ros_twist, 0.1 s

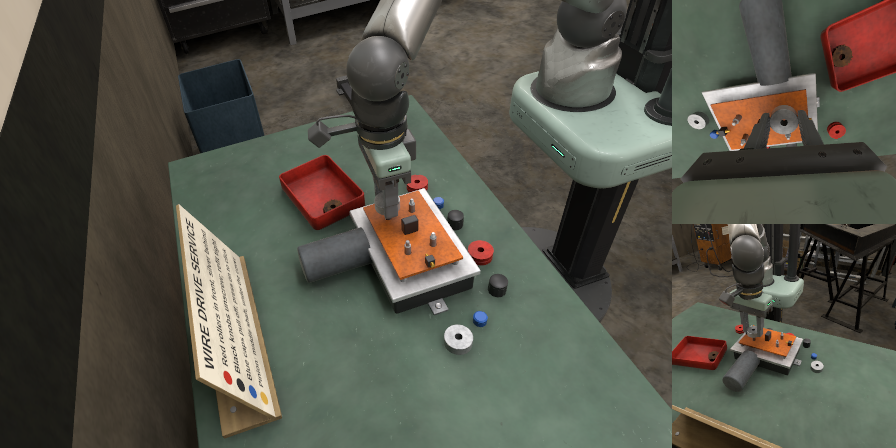R 543 225 109, 0 0 -100, -7 -100 0, 39. Camera 727 765 648, -13 -69 -71, -95 30 -12

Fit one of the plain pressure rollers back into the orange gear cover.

twist: {linear: {x: -0.004, y: -0.001, z: -0.023}, angular: {x: 0.00, y: 0.00, z: 0.00}}
gripper: {position: 0.029}
